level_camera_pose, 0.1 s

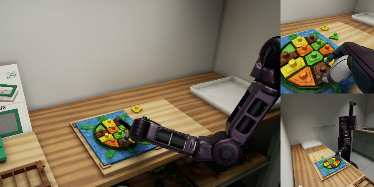R -28 620 844, -51 82 27, 48 1 88, 16, tips 12 19 105, 13 59 105, 6 36 60, -8 34 54, -18 33 47. Base. Camera 679, 2 45 89, 100 -4 0
R493655461449582527548501588016t500500500i500500500m500500500r500500500l500500500 B500500500

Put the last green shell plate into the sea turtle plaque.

R493654461449582527547501588015i500501500m500501502
